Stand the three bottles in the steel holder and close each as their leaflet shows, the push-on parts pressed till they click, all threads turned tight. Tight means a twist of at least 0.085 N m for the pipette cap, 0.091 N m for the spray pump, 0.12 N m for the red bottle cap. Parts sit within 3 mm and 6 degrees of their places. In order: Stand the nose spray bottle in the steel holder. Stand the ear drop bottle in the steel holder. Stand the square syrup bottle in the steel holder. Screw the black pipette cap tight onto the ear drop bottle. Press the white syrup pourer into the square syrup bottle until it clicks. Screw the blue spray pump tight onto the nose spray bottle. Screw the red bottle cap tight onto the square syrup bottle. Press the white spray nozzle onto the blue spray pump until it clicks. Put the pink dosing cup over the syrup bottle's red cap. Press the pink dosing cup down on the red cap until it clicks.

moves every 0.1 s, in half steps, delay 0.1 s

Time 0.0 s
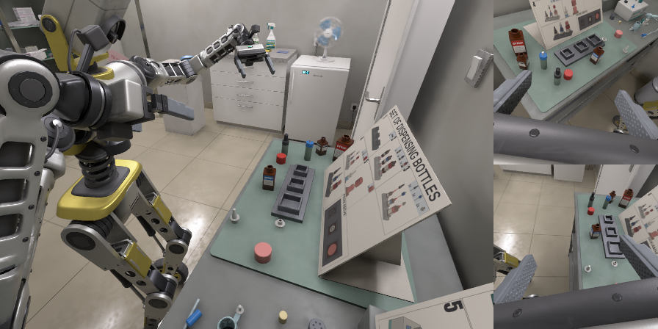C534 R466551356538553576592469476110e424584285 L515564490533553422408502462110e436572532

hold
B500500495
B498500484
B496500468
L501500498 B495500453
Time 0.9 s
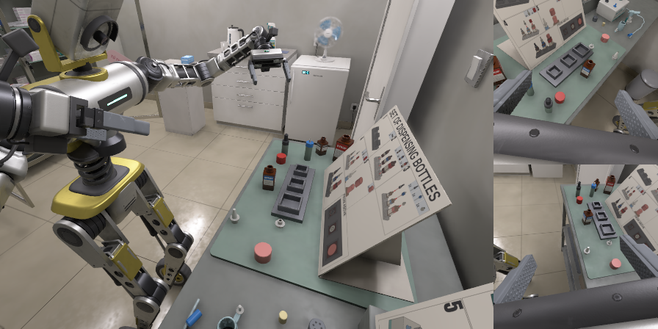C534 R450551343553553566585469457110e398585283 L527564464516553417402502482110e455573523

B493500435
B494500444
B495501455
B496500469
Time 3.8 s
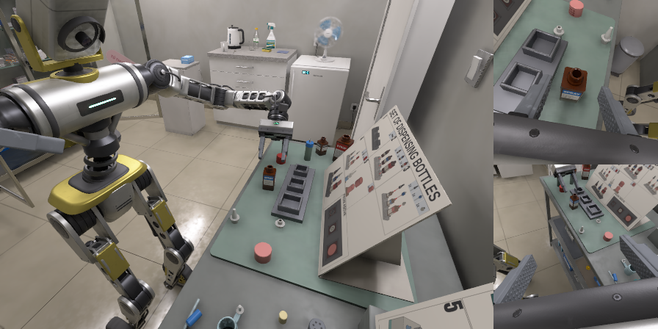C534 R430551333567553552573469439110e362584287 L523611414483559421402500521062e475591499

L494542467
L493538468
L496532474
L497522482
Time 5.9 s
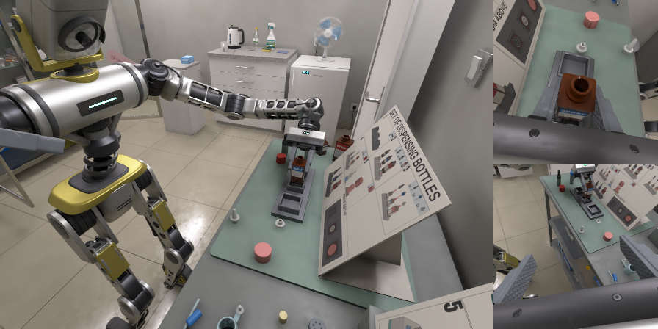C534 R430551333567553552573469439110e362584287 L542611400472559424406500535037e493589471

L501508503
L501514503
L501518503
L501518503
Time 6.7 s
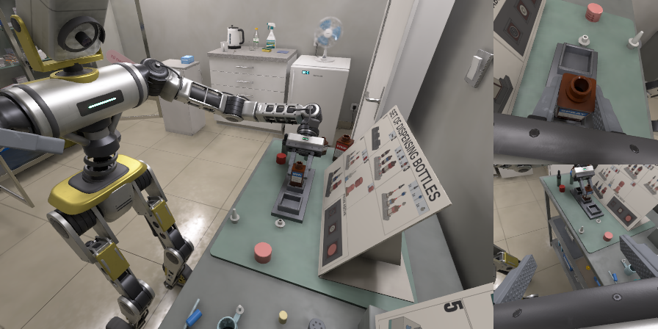C534 R430551333567553553573469439110e362584287 L542616400472559424406500535037e492590471

L500514500
L500510500
hold
L500502500
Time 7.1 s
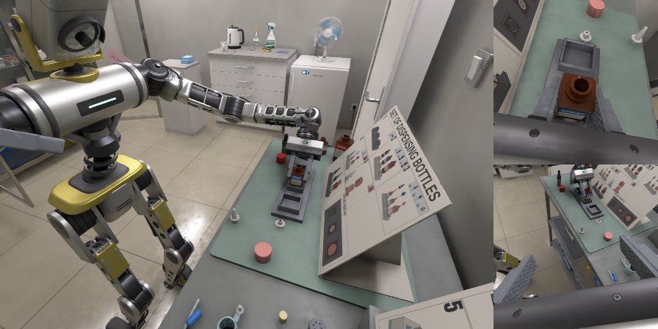C534 R430551333567553553573469439110e362584287 L542619400472559424406500535037e492591471

hold
hold
L500502500500500500516
hold
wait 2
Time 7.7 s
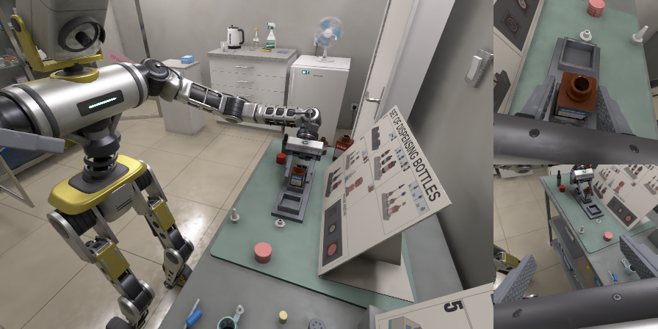C534 R431551333567553553573469439110e362584287 L542619400472559424406500535053e492591471

L503488509
L509470524
L519450546501494498500
L527436567503486499500
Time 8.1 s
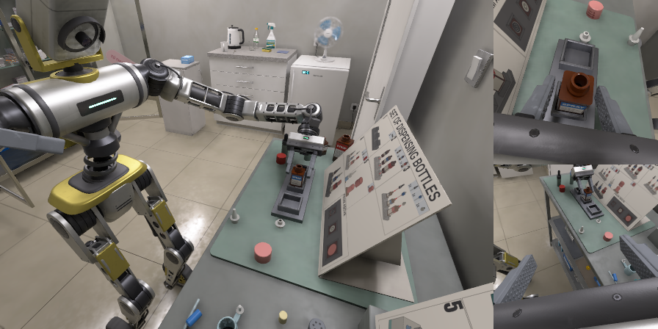C534 R430551333567553553573469439110e362584287 L544615403472559424406500534053e492590472

L538438587504476499503
L547456603506466500500
L555474612506458500500
L558488617509454499500
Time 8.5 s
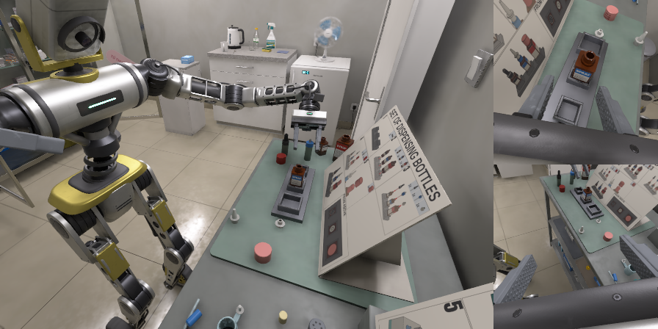C534 R430551333567553553573469439110e362584287 L553604423489562422401500514056e491584483

L559500619509454499500
L558508621508454500500
L556514616508456502500
L550522608508462502500
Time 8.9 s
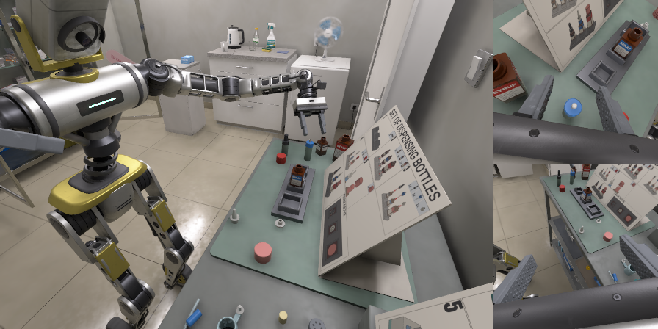C534 R430551333567553553573469439110e362584287 L566604449515566427402500480056e487579493

L544530585506470502500
L535534555504480501500
L521530527502490501500
L510516509503496499500
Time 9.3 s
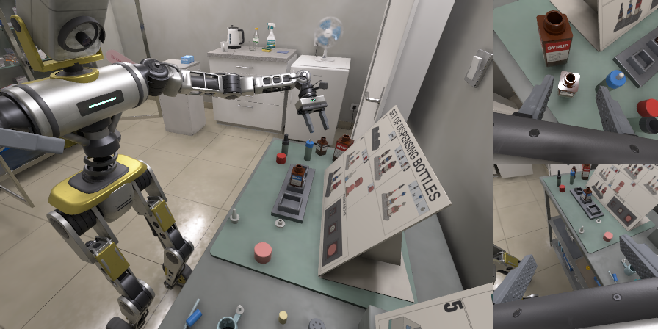C534 R430551333567553553573469439110e362584287 L574610465528569433408499461056e487577494

hold
hold
hold
L505514491
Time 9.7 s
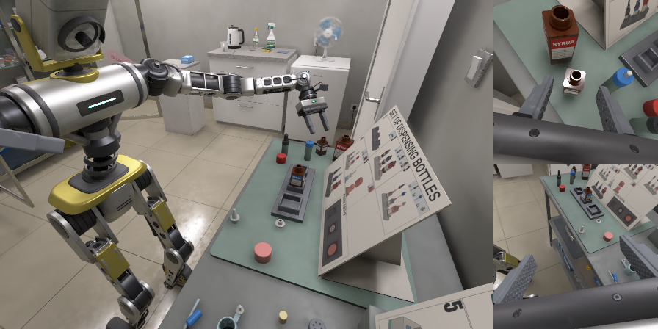C534 R430551333567553553573469439110e362584287 L575612466529569434408500460056e488577493

L509528480
L511540472
L513544473
L512540474
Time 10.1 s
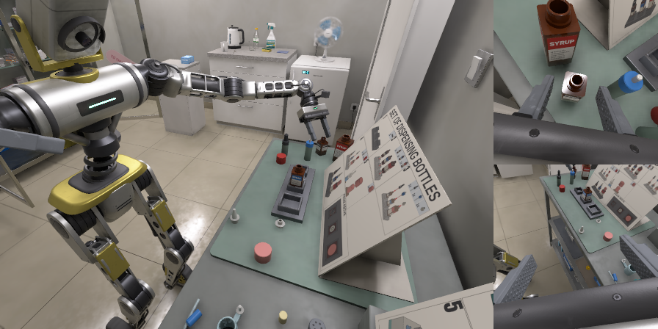C534 R430551333567553552573469439110e362584287 L577618461529570434408500460056e489578490

L510532480
L506522487
L503514490500500500460
L502506494500500500460
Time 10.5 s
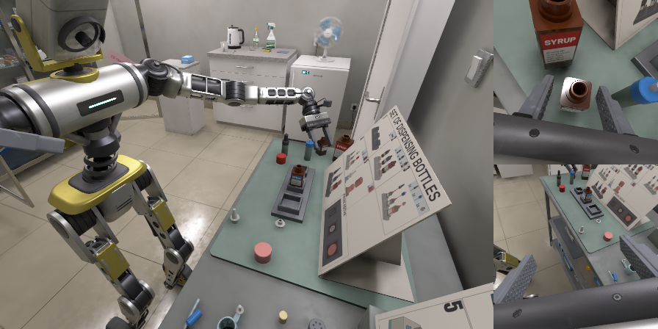C534 R430551333567553552573469439110e362584287 L579624458529569434408500460056e491580484

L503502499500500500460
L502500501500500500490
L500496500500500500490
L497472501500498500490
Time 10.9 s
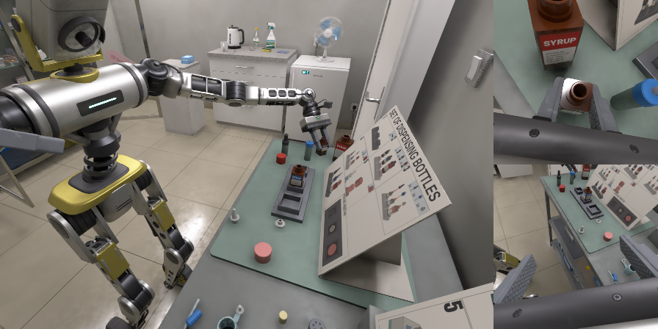C534 R430551333567553552573469439110e362584287 L579625457529569434408500460031e492580483

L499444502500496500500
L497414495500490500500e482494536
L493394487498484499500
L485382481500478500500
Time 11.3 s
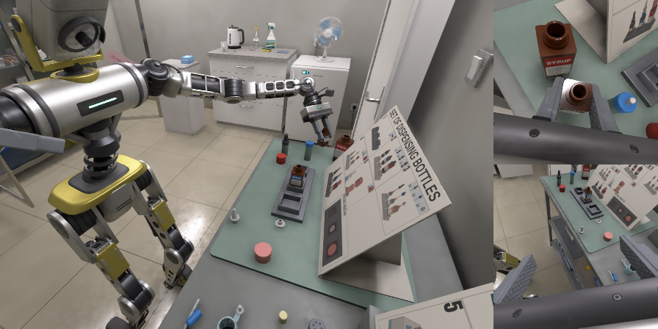C534 R431551333567553553573469439110e362584287 L579611456533570436411500455032e490579489

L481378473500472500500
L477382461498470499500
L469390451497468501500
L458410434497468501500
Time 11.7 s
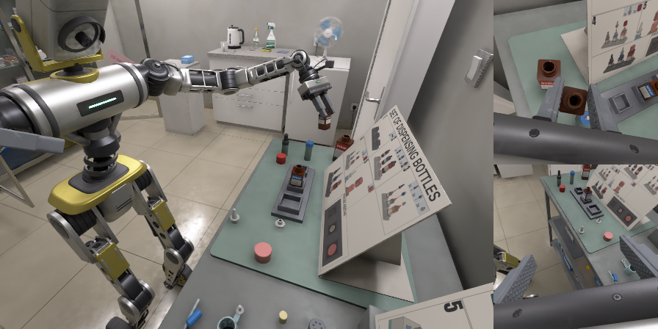C534 R430551333567553553573469439110e362584287 L574585450545569444422501437031e485574498

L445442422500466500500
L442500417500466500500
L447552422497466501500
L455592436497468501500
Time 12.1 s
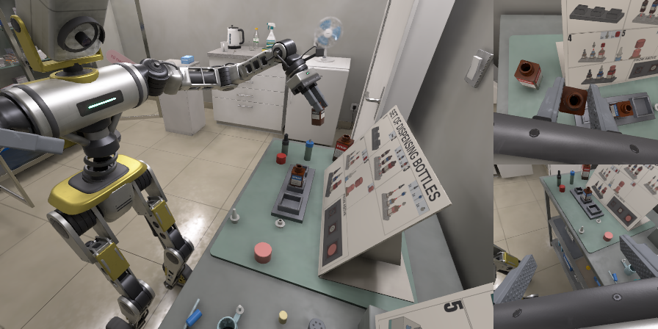C534 R430551333567553553573469439110e362584287 L562578434558569458440501420031e483571501

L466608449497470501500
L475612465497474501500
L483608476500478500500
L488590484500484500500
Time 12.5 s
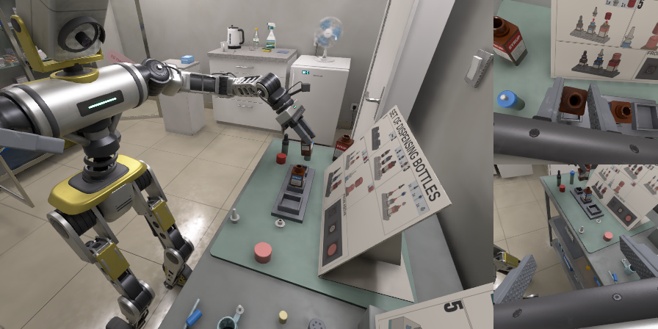C534 R430551333567553553573469439110e362584287 L556601424566569470458500409031e482578500

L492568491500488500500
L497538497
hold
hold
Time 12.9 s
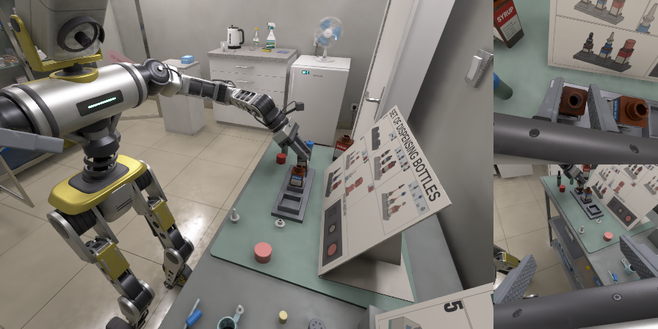C534 R430551333567552552573469439110e362584287 L554611422569568474465500406031e481585498

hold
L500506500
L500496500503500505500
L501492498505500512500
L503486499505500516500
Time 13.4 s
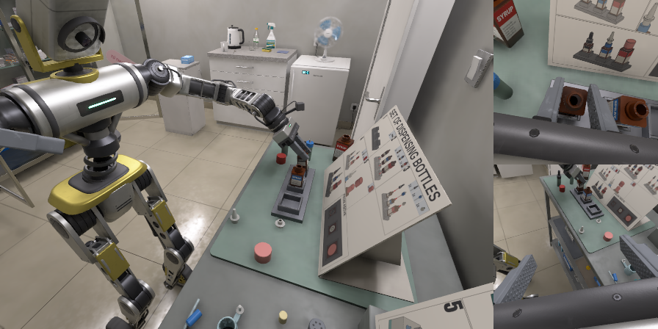C534 R430551333567553552573469439110e362585287 L554611422568569475465500406031e481585497

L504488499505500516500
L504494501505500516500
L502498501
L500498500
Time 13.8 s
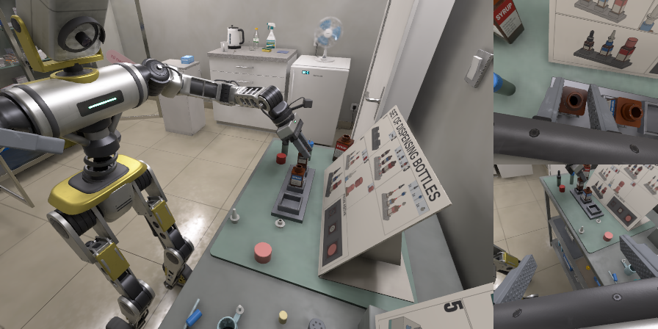C534 R430551333567553552573469439110e362584287 L555609422559578478465500406031e485584493

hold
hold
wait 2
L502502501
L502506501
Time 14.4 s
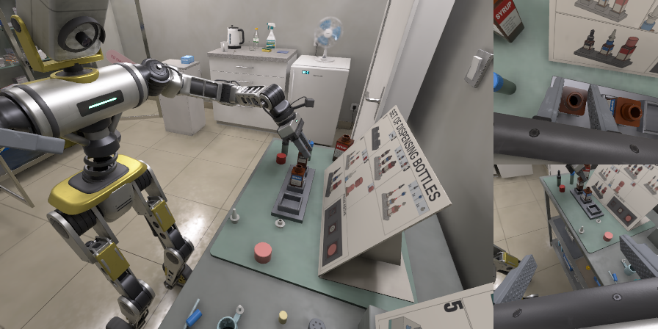C534 R430551333567553552573469439110e362584287 L555609422558578478465500406031e485584493

L500512500
L500516500
L500518500
L500518500
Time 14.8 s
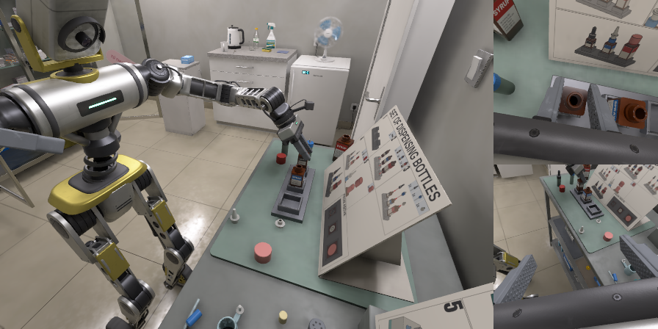C534 R430551333567553553573469439110e362584287 L555612422558578478465500406031e485584493

L500518500
L500516500
L500514500
L500510500
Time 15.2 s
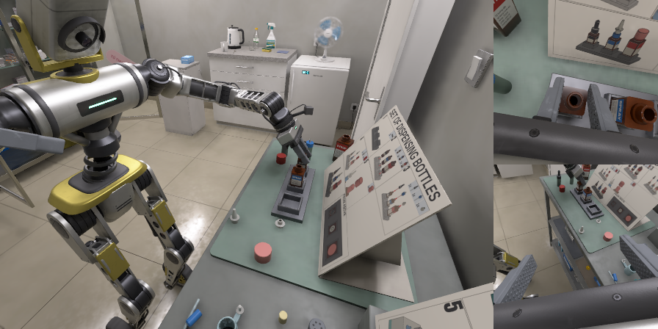C534 R430551333567553553573469439110e362584287 L555615422558578478465500406031e484585493

L500506500
hold
hold
L500502500502500501517
hold
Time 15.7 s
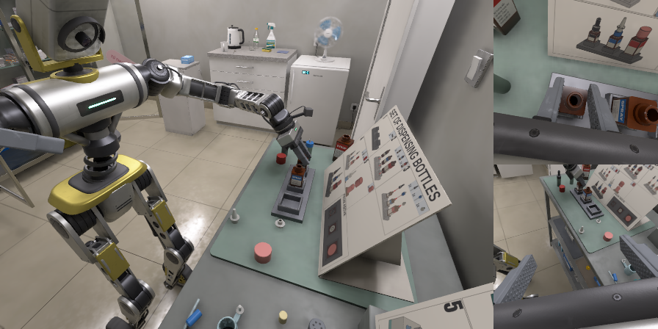C534 R430551333567553552573469439110e362584287 L555616422558578478465500406031e484586493

hold
hold
L493486502
L481464507
